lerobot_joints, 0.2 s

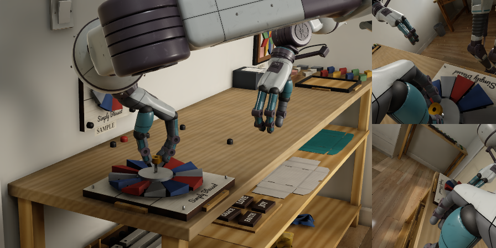R joints 116 45 -125 127 93 -28 -27, 451 -35 118, 0 0 -100, -11 99 0, 40, tips 22 27 153, 29 88 155, 6 89 155. L joints 81 68 -81 104 113 -65 -81, 546 305 87, 0 0 -100, 26 97 0, 20, tips 22 -36 153, 34 -77 155, 9 -76 154. Torso joints 511. Base. Camera -402 1255 531, 65 -72 -27, -74 -67 2
{"right_j1.pos": 116.0, "right_j2.pos": 45.5, "right_j3.pos": -124.7, "right_j4.pos": 126.6, "right_j5.pos": 93.4, "right_j6.pos": -28.2, "right_j7.pos": -26.7, "right_grip.pos": 34, "right_thumb_x.pos": 21.6, "right_thumb_y.pos": 27.2, "right_thumb_z.pos": 153.1, "right_index_x.pos": 29.4, "right_index_y.pos": 87.7, "right_index_z.pos": 154.9, "right_middle_x.pos": 5.5, "right_middle_y.pos": 88.5, "right_middle_z.pos": 154.5, "left_j1.pos": 80.8, "left_j2.pos": 68.1, "left_j3.pos": -81.5, "left_j4.pos": 104.4, "left_j5.pos": 113.2, "left_j6.pos": -65.2, "left_j7.pos": -80.5, "left_grip.pos": 17, "left_thumb_x.pos": 21.6, "left_thumb_y.pos": -35.9, "left_thumb_z.pos": 153.1, "left_index_x.pos": 33.8, "left_index_y.pos": -77.3, "left_index_z.pos": 154.6, "left_middle_x.pos": 9.3, "left_middle_y.pos": -76.2, "left_middle_z.pos": 154.3, "t1.pos": 510.6, "forward.pos": 0.0, "left.pos": 0.0, "turn_left.pos": 0.0}

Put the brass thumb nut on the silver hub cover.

{"right_j1.pos": 116.0, "right_j2.pos": 45.5, "right_j3.pos": -124.7, "right_j4.pos": 126.5, "right_j5.pos": 93.5, "right_j6.pos": -28.2, "right_j7.pos": -26.7, "right_grip.pos": 34, "right_thumb_x.pos": 21.7, "right_thumb_y.pos": 27.2, "right_thumb_z.pos": 153.1, "right_index_x.pos": 29.4, "right_index_y.pos": 87.7, "right_index_z.pos": 154.9, "right_middle_x.pos": 5.5, "right_middle_y.pos": 88.4, "right_middle_z.pos": 154.2, "left_j1.pos": 80.5, "left_j2.pos": 68.0, "left_j3.pos": -81.5, "left_j4.pos": 104.2, "left_j5.pos": 113.1, "left_j6.pos": -65.0, "left_j7.pos": -80.7, "left_grip.pos": 5, "left_thumb_x.pos": 22.5, "left_thumb_y.pos": -47.7, "left_thumb_z.pos": 150.2, "left_index_x.pos": 32.7, "left_index_y.pos": -70.6, "left_index_z.pos": 152.8, "left_middle_x.pos": 9.0, "left_middle_y.pos": -70.8, "left_middle_z.pos": 152.3, "t1.pos": 510.6, "forward.pos": 0.0, "left.pos": 0.1, "turn_left.pos": 0.0}
